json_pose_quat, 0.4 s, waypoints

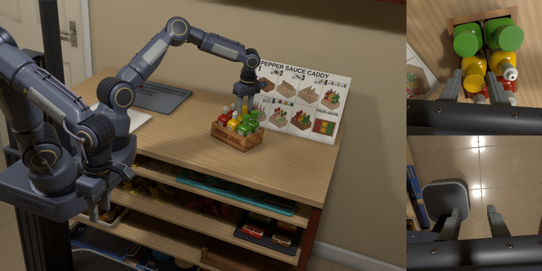R 350 -330 242, 0 0 -100, 0 -100 0, 40. L 441 590 141, 0 0 -100, -57 -82 0, 39. Base. Camera 857 -1023 962, -30 81 -50, 92 38 7
{"right": {"position": [0.350, -0.330, 0.242], "rotation": [0.000, -1.000, 0.001, 0.001], "gripper": 0.040}, "left": {"position": [0.441, 0.590, 0.141], "rotation": [0.001, -0.954, 0.298, 0.002], "gripper": 0.039}, "base": [0.000, 0.000, 0.000]}

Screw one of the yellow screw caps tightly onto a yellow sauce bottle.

{"right": {"rotation": [0.000, -1.000, 0.001, 0.002]}, "left": {"position": [0.441, 0.592, 0.142], "rotation": [0.002, -0.993, -0.117, 0.002]}}
